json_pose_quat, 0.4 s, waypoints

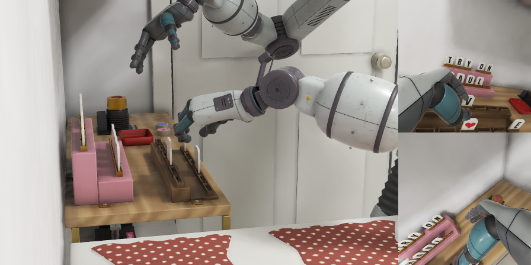R 675 -154 262, 20 73 -65, 70 -57 -43, 119, tips 21 -14 152, 30 130 154, 6 130 155. L 608 145 124, 21 -71 -67, -97 -21 -9, 21, tips 21 -37 153, 30 -79 155, 6 -79 154. Base. Camera 791 1537 482, -13 -96 -25, -99 14 -1
{"right": {"position": [0.675, -0.154, 0.262], "rotation": [0.341, -0.853, -0.313, -0.241], "gripper": 0.119, "thumb": [0.021, -0.014, 0.152], "index": [0.030, 0.130, 0.154], "middle": [0.006, 0.130, 0.155]}, "left": {"position": [0.608, 0.145, 0.124], "rotation": [0.224, 0.699, -0.588, 0.341], "gripper": 0.021, "thumb": [0.021, -0.037, 0.153], "index": [0.030, -0.079, 0.155], "middle": [0.006, -0.079, 0.154]}, "base": [0.000, 0.000, 0.000]}

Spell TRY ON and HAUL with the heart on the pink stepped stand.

{"right": {"position": [0.676, -0.154, 0.261]}, "left": {"position": [0.598, 0.150, 0.112], "rotation": [0.226, 0.698, -0.588, 0.339], "thumb": [0.021, -0.038, 0.153]}}
